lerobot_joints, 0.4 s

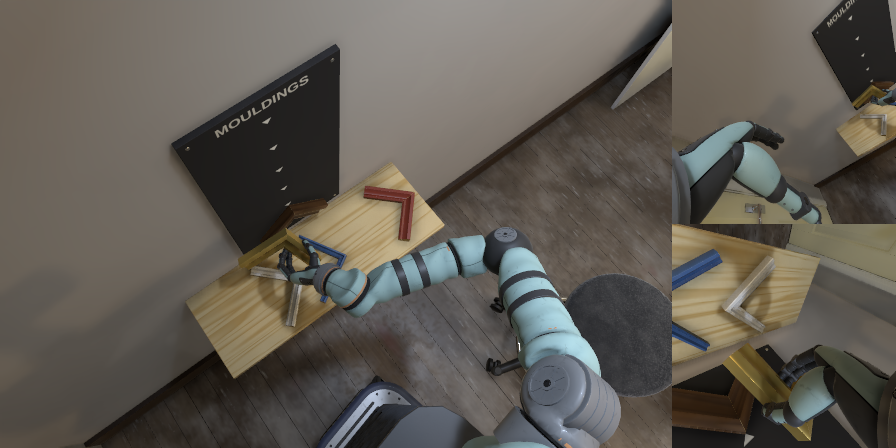R joints 38 48 -58 107 18 -65 -8, 537 -198 184, 80 -49 -34, 34 85 -41, 30, tips 13 17 104, 18 60 105, 4 60 105. L joints 124 84 -56 123 -115 130 -155, 283 194 638, 0 0 -100, -100 0 0, 81, tips 13 10 103, 18 -89 104, 3 -89 105. Torso joints 372. Base. Camera 267 -30 1235, 22 -24 -95, -75 -66 0
{"right_j1.pos": 38.0, "right_j2.pos": 47.8, "right_j3.pos": -58.0, "right_j4.pos": 107.0, "right_j5.pos": 18.4, "right_j6.pos": -64.8, "right_j7.pos": -7.8, "right_grip.pos": 38, "right_thumb_x.pos": 12.9, "right_thumb_y.pos": 17.0, "right_thumb_z.pos": 104.4, "right_index_x.pos": 18.2, "right_index_y.pos": 59.8, "right_index_z.pos": 105.5, "right_middle_x.pos": 4.0, "right_middle_y.pos": 60.3, "right_middle_z.pos": 105.3, "left_j1.pos": 124.5, "left_j2.pos": 84.4, "left_j3.pos": -56.2, "left_j4.pos": 123.1, "left_j5.pos": -114.8, "left_j6.pos": 130.2, "left_j7.pos": -155.0, "left_grip.pos": 100, "left_thumb_x.pos": 12.7, "left_thumb_y.pos": 10.3, "left_thumb_z.pos": 103.3, "left_index_x.pos": 17.8, "left_index_y.pos": -89.0, "left_index_z.pos": 104.3, "left_middle_x.pos": 3.4, "left_middle_y.pos": -89.5, "left_middle_z.pos": 105.3, "t1.pos": 371.8, "forward.pos": 0.0, "left.pos": 0.0, "turn_left.pos": 0.0}

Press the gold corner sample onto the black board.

{"right_j1.pos": 40.1, "right_j2.pos": 57.8, "right_j3.pos": -62.9, "right_j4.pos": 107.7, "right_j5.pos": 11.4, "right_j6.pos": -52.2, "right_j7.pos": -19.6, "right_grip.pos": 20, "right_thumb_x.pos": 14.7, "right_thumb_y.pos": 38.5, "right_thumb_z.pos": 98.5, "right_index_x.pos": 17.3, "right_index_y.pos": 44.9, "right_index_z.pos": 101.5, "right_middle_x.pos": 4.1, "right_middle_y.pos": 51.4, "right_middle_z.pos": 102.4, "left_j1.pos": 124.5, "left_j2.pos": 84.3, "left_j3.pos": -56.2, "left_j4.pos": 123.1, "left_j5.pos": -114.8, "left_j6.pos": 130.2, "left_j7.pos": -155.0, "left_grip.pos": 100, "left_thumb_x.pos": 12.7, "left_thumb_y.pos": 10.3, "left_thumb_z.pos": 103.3, "left_index_x.pos": 17.8, "left_index_y.pos": -89.0, "left_index_z.pos": 104.3, "left_middle_x.pos": 3.4, "left_middle_y.pos": -89.5, "left_middle_z.pos": 105.3, "t1.pos": 371.9, "forward.pos": 0.0, "left.pos": 0.1, "turn_left.pos": 0.0}
